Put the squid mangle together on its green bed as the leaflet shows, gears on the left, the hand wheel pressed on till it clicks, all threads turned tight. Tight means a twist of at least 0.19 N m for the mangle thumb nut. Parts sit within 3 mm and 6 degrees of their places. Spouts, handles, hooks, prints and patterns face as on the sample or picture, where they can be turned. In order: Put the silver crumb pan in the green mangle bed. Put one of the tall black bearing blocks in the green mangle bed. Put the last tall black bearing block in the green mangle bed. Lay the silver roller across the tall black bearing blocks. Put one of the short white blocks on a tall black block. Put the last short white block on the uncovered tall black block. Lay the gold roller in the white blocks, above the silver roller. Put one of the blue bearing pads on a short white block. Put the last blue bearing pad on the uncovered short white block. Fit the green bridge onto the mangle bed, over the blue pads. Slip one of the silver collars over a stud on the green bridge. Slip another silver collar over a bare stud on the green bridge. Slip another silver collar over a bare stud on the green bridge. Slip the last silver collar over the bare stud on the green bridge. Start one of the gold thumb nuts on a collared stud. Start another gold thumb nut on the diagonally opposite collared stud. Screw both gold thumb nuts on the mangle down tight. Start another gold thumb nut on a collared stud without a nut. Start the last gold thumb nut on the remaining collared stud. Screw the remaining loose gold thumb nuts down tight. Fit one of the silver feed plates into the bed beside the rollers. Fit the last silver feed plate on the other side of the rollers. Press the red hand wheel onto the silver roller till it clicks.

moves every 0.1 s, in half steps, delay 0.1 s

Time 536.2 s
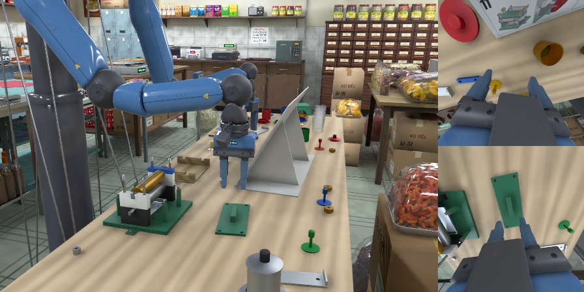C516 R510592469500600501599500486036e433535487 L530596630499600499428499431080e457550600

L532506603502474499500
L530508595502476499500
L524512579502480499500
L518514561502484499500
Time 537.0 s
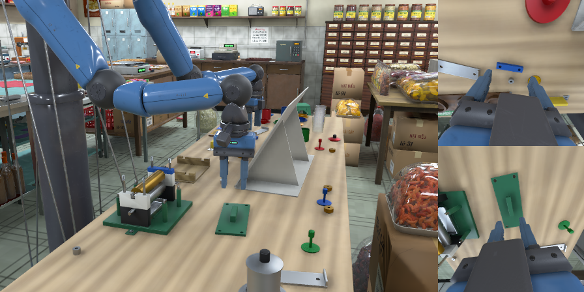C516 R510592469500600500599500486036e433535487 L539601662499600500450500414080e473541617

L500500500500500500500
hold
R500500500 L500502500
R500512500 L500512500
R499528498 L500526500
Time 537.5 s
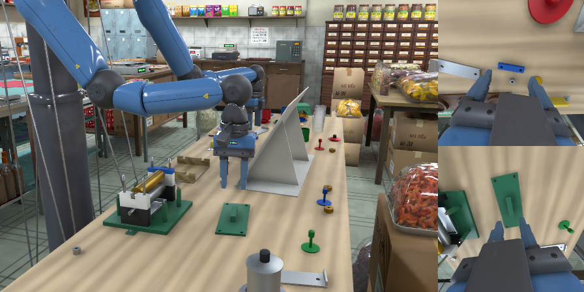C516 R510592469500600500599500486036e433535487 L539601662499600500450500413080e474540617

R499552498499498498500 L502544499499500498500
R499568498 L502554499
R500568500 L500546500
R500554500 L500530500
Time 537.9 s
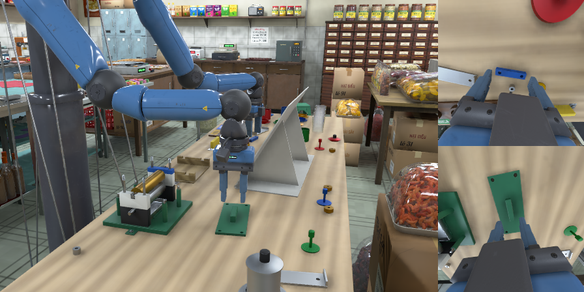C516 R510602469500600500599500486036e433535487 L540610662500600499450499413080e474540617

R500540500 L500514500
R500528500
R500514500
hold
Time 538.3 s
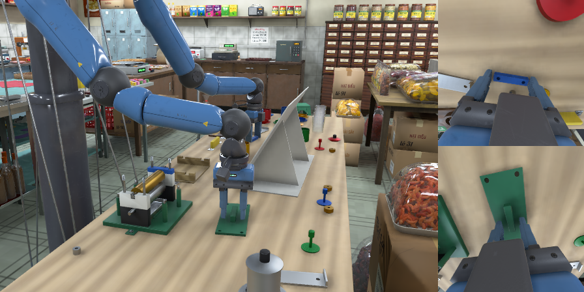C516 R510612469500600500599500486036e435533487 L540614662500600500450500413080e475540618

hold
R500498500500500500464 L500500500500500500460
L500500500500500500460
L500500500500500500460
R497500500 L500500500500500500460
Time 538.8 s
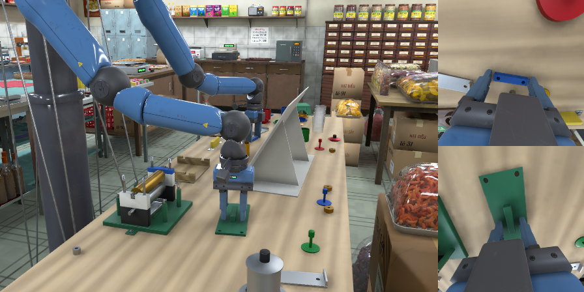C516 R510612469500600500599500486036e435533487 L540614662500600500450500413076e475540618

L500500500500500500490
L500500500500500500490
L500500500500500500490
hold
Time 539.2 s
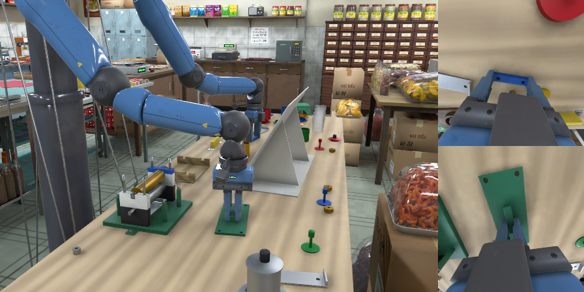C516 R510612469500600500599500486014e435533487 L540614662500600500450500413071e475539618

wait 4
R500482500 L500480500
R498462497 L498458497
R484446482499500498500 L495436486500504500500
R464440465 L487424470500510500500
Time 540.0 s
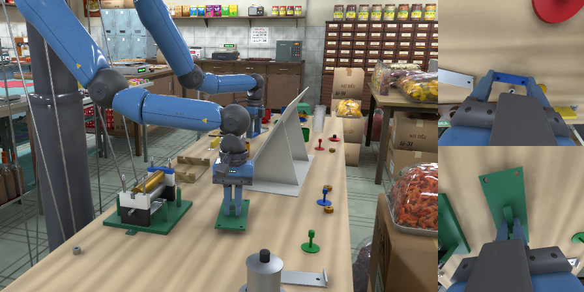C516 R510607468501600500599499487014e433534487 L540608661500600500450500414071e474540617

R447442449499500498500 L479436441500514500500
R439448438498500497500 L470456415500518500500
R434452434 L467474402499520498500
R434452434497500500500 L467484398499518498500
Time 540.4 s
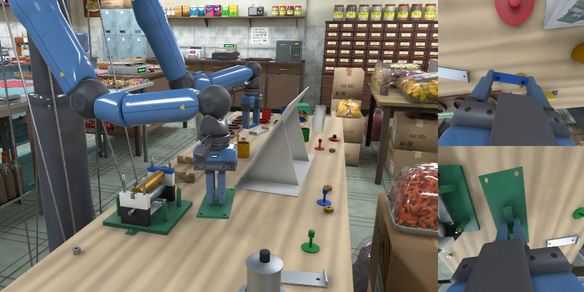C516 R498595457503600498599497486014e423541485 L535596647501600500440501420071e467545609

R437450435496500498500 L467488398497518500500
R437450435 L468490399497518500500
R435452436498500497500 L468490399499518498500
R434452434 L465488399499518498500
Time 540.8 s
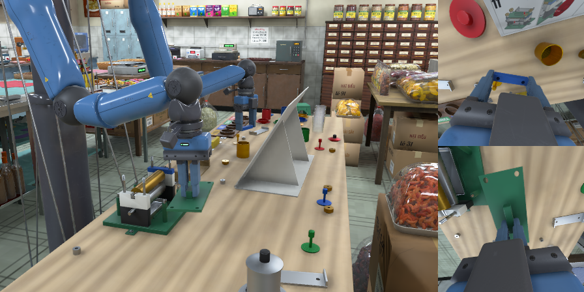C516 R484585442504600497599495487014e414544482 L528593625502600499430501429071e455550599

R433454433499502498500 L465486399499518498500
R436460433497502500500 L467486398499518498500
R433486433 L467488398499518498500
R432512431501500502500 L468488399499518498500
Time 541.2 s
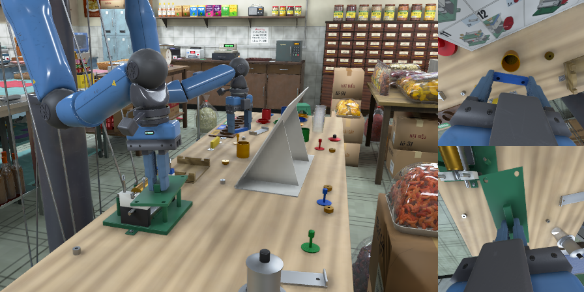C516 R469576428506600495599493486014e408545478 L520590603503600499421502439071e443552593

R430530432502500503500 L468488399497518500500
R430534432502500503500 L467488398497518500500
R431536434502500503500 L467488398499518498500
R431536434502500506500 L467486398499520498500
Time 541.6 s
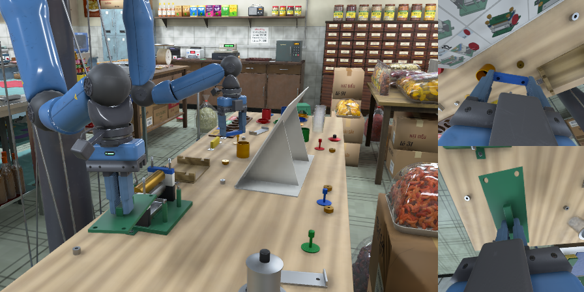C516 R454583413504600497599495486014e403546474 L513587581504600499413503451071e435552591

R430536435502500506500 L465488399497520500500
R434532437502500503500 L463488400497518500500
R449524451501500502500 L461486400497518500500
R466516468501500502500 L457486402496518498500
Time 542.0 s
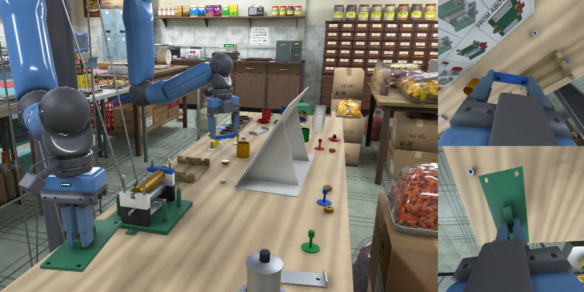C516 R439591399501600499599499486014e399545468 L505584559505600498407504463071e434552593

R484506485 L455488402494518499500
L453488403494518499500
L451488404494518499500
L450486405494518499500
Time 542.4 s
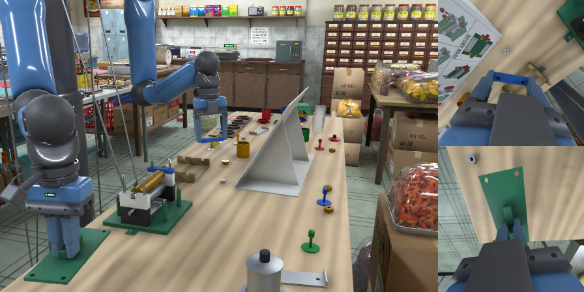C516 R436592396501600500599499486014e398544466 L495581538506600495403505476071e436552592

L449486404496518501500
L450486403496518501500
L450486403494518499500
L448488404494518499500
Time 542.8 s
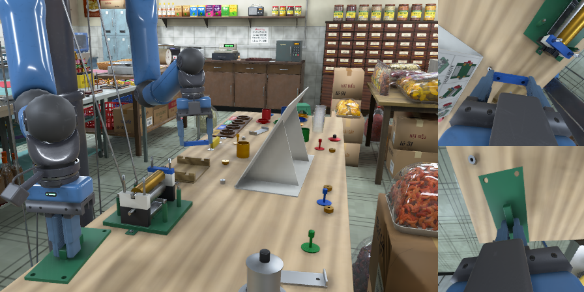C516 R436592396501600500599499486014e398544466 L483578517506599491401505490071e440552585

L448488404498520501500
L448490404501520502500
L448492404504518502500
L447494405504518502500
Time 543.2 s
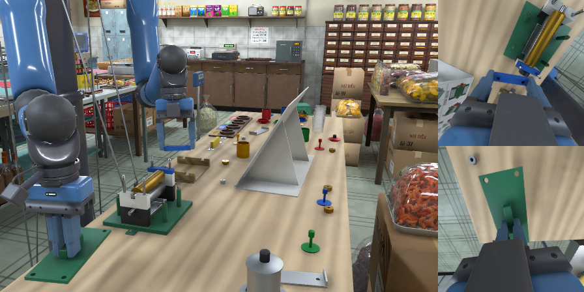C516 R436592396501600500599499486014e398544466 L472576496504599490400505504071e444550573

L448496407507518502500
L448496407507518502500
L452494411507516502500
L455494419505516504500
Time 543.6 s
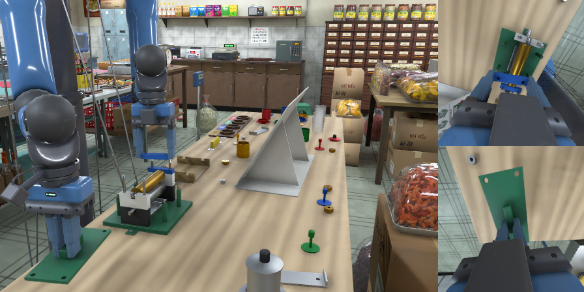C516 R436592396501600500599499486014e398544466 L461576476502600496402503518071e444544555

L462496431504514502500
L469496448503510500500
L479496465501506502500
L490498480501504502500
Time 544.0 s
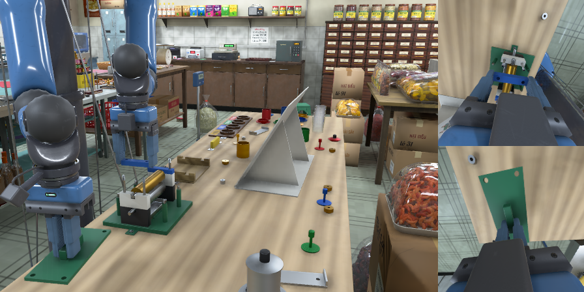C516 R436592396501600500599499486014e398544466 L453575462501600499404501527071e443537541

L494500492
hold
L500498500
hold
hold
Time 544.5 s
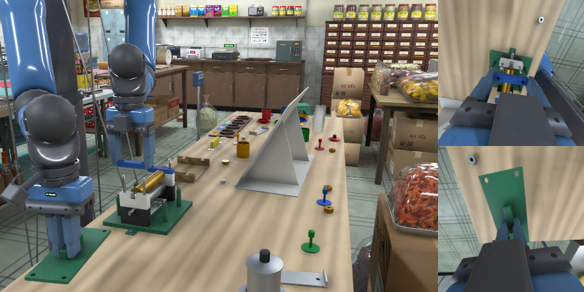C516 R436592396501600500599499486014e398544466 L452575460500600500404500528071e443535538

hold
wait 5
L498512501
L500524503
L500528503500502500500
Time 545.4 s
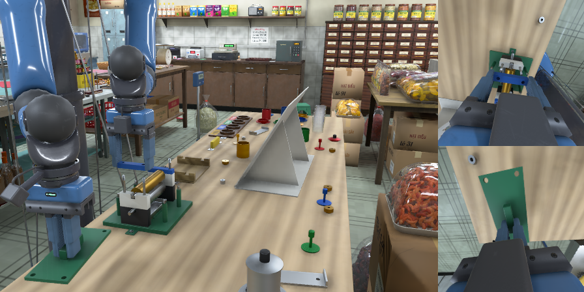C516 R436592396501600500599499486014e398544466 L452577461500600500404500528071e443535538

L498526501
L498522501
L498520501
L498518501
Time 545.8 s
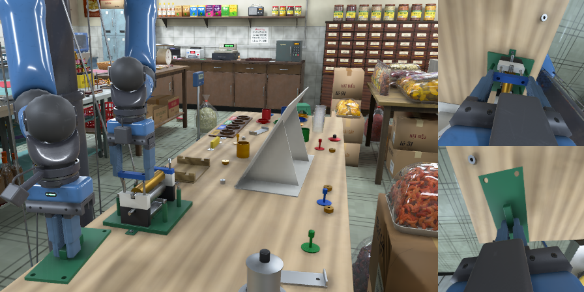C516 R436592396501600500599499486014e398544466 L452582461500600500404500529071e442536539

L498514501
hold
hold
hold
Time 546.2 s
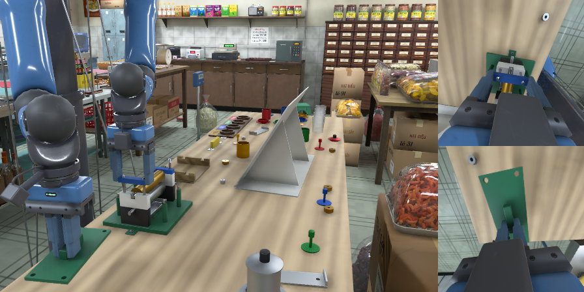C516 R436592396501600500599499486014e398544466 L452585461500600500404500529071e442536540

L501514502
L500528500
L500530500
L500524500
